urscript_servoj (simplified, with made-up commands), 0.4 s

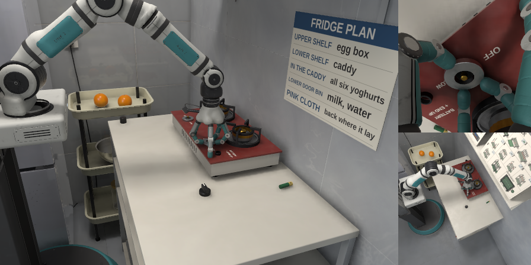R joints 10 43 89 0 48 -8, 647 -98 78, 0 0 -100, 100 -3 0, 43, tips 0 -31 133, 93 -30 143, 17 23 133, -18 23 133, -92 -30 143. Torso joints 697. Base. Camera 236 -1107 626, 31 85 -42, 94 -34 2
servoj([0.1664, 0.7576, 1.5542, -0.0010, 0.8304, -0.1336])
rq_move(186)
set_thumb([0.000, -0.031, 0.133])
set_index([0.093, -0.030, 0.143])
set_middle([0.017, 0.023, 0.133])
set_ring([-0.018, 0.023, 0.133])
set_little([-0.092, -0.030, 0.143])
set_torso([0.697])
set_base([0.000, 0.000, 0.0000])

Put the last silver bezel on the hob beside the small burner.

servoj([0.1666, 0.7473, 1.5683, -0.0018, 0.8208, -0.1338])
rq_move(210)
set_thumb([0.000, -0.030, 0.133])
set_index([0.094, -0.031, 0.142])
set_middle([0.015, 0.021, 0.131])
set_ring([-0.016, 0.021, 0.131])
set_little([-0.094, -0.031, 0.143])
